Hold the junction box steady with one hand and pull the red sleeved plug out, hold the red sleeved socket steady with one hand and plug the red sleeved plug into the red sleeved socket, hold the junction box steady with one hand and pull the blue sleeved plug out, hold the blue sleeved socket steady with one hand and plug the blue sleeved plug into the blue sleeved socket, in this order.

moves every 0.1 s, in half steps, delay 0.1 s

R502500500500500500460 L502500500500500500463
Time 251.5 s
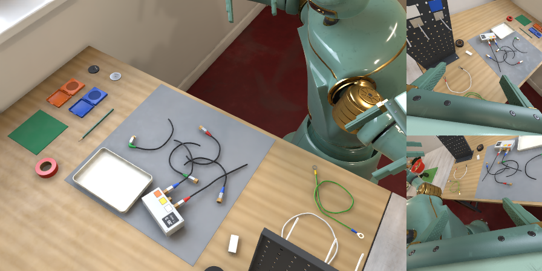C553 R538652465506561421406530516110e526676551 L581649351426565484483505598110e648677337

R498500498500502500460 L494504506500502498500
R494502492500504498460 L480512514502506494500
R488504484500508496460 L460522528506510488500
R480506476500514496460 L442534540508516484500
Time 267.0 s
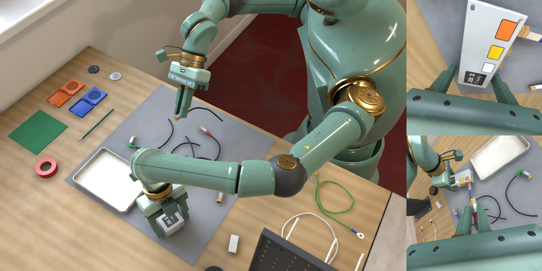C553 R488682403476577440437535570012e524661500 L484720343518596477581499559073e546667348

hold
L502488500
L502478502
L502464502
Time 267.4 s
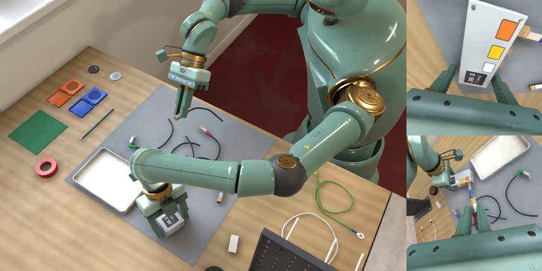C553 R488682403476577440437535570012e524661500 L484719343518596477581499559073e545666348

L502456504
R500500504502496504500 L504456516504498504500
R498502508502488508500 L510462536508498508500
R496502512502480510500 L518476566516498514500
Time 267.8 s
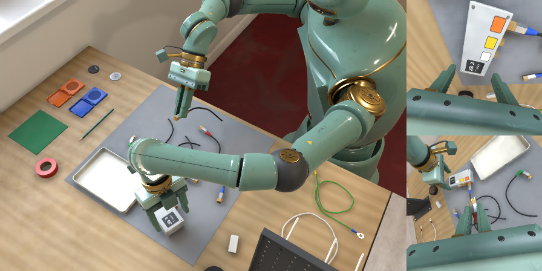C553 R488682403476577441436534569012e524661500 L484711344517596478581499559073e546662348

R492504516502474514500 L523490590524496520500
R492508518504468518500 L527498602528494522500
R492508518504466518500 L527498608530494524500
R490506518504468518500 L529498610530496524500
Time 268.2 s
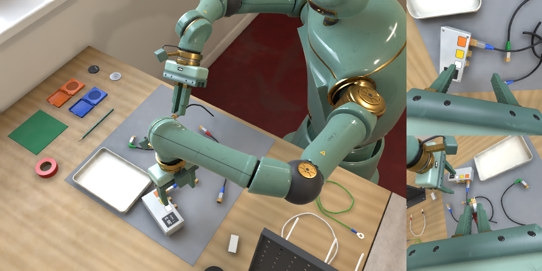C553 R486684406480576438421524556012e523663504 L488708362504600493579501561073e553664341

R492504518504468518500 L529500610530496524500
R492502520504468518500 L529506610530494524500
R492500520504468516500 L529512610532494524500
R490498518504466518500 L531516612532496524500
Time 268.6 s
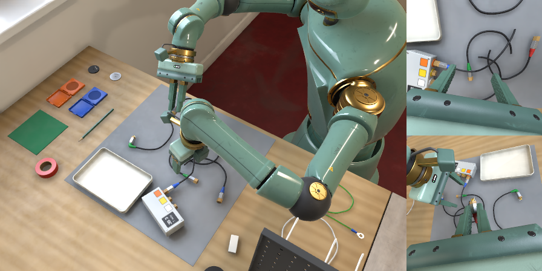C553 R484685410485576436407511535012e522664508 L494709386485598514576502565073e558673337

R490494518504466518500 L531516610530496524500
R492494520502468518500 L531516608530496524500
R492496518502470516500 L529514602530496522500
R494496514502478512500 L523510578524496516500
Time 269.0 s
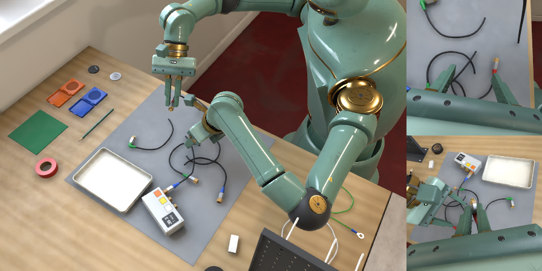C553 R482685414491576436401499513012e522664509 L500712406470590531574502567073e560683336

R498496508502486508500 L514506550516498510500
R500498504502492504500 L508502526508500506500
hold
hold
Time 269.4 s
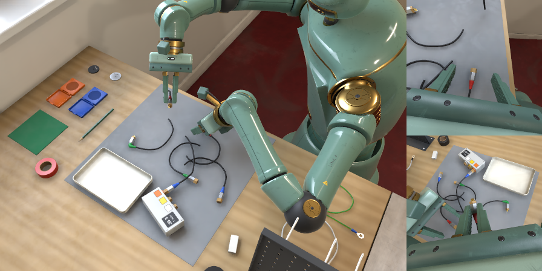C553 R481684417495576436400491497012e522663509 L504714421459581542572500569073e560688337

hold
hold
hold
L500500500
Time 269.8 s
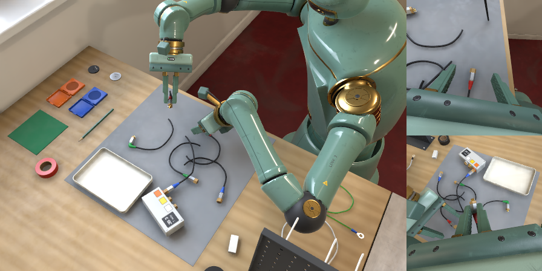C553 R481684416495576436400491497012e522663509 L504714421459581543572500569073e560688337

R500498500500500502500
L500500502
hold
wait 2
L502504498500500500460
